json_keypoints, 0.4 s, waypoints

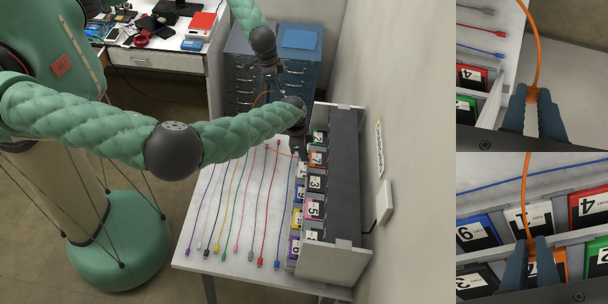R 882 56 123, 30 1 -95, -3 100 0, 11. L 753 291 199, 31 1 -95, -3 100 0, 15. Base. Camera 842 -772 1080, -17 63 -76, 97 23 -3
{"right": {"points": [846.0, 54.7, 237.6, 882.7, 40.5, 123.2, 881.8, 71.3, 123.3]}, "left": {"points": [715.7, 290.4, 312.8, 752.5, 308.4, 198.7, 753.7, 273.7, 198.9]}, "base": [0.0, 0.0, 0.000]}

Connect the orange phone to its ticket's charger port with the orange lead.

{"right": {"points": [854.3, 55.0, 238.2, 891.9, 46.4, 124.1, 891.3, 66.4, 124.1]}, "left": {"points": [716.1, 290.4, 312.7, 753.0, 301.1, 198.6, 753.7, 281.1, 198.7]}, "base": [0.0, 0.1, 0.000]}
